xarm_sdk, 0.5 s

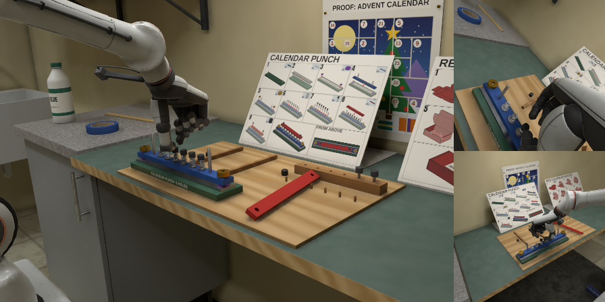R 534 102 944, 6 3 -100, 88 47 7, 13, tips 24 43 155, 24 91 157, 9 62 105, -14 57 94, -31 56 84. Base. Camera -57 -750 1229, 63 72 -28, 74 -67 -5
arm.set_servo_cartesian([534.2, 101.5, 943.5, 176.1, 0.1, 118.4])
arm.set_gripper_position(79)
arm.move_thumb(24.0, 42.8, 154.8)
arm.move_index(24.4, 91.4, 156.7)
arm.move_middle(8.7, 62.0, 104.9)
arm.move_ring(-14.1, 56.8, 93.6)
arm.move_little(-30.7, 55.8, 84.1)
base.move(0.0, 0.0, 0.0)

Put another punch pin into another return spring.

arm.set_servo_cartesian([583.7, 19.1, 974.8, 176.2, 0.1, 118.5])
arm.set_gripper_position(83)
arm.move_thumb(24.2, 43.1, 154.3)
arm.move_index(23.9, 91.9, 156.6)
arm.move_middle(8.3, 62.2, 105.0)
arm.move_ring(-14.3, 57.6, 92.8)
arm.move_little(-30.3, 55.9, 84.3)
base.move(-0.1, 0.0, 0.0)
